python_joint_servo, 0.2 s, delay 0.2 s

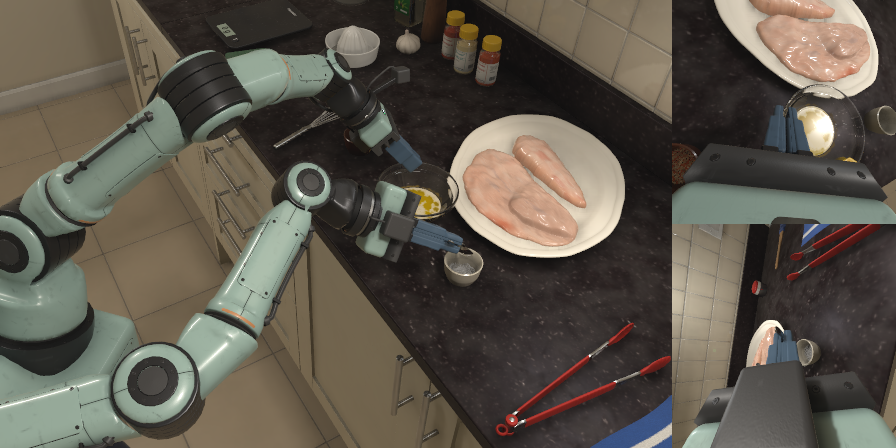R joints -24 96 88 58 21 -76 -60, 533 325 1046, 88 24 -42, -18 -65 -74, 1. L joints 0 42 -76 88 89 55 99, 437 579 970, 65 13 -75, 36 -92 16, 6. Torso joints 340. Camera 551 -339 1722, -19 68 -70, 96 26 0
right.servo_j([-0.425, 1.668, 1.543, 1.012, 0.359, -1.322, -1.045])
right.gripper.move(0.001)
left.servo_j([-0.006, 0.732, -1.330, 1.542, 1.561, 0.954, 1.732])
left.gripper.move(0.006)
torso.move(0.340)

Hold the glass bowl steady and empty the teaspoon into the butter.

right.servo_j([-0.388, 1.689, 1.519, 1.032, 0.372, -1.273, -1.084])
right.gripper.move(0.000)
left.servo_j([-0.006, 0.733, -1.330, 1.541, 1.561, 0.954, 1.736])
left.gripper.move(0.000)
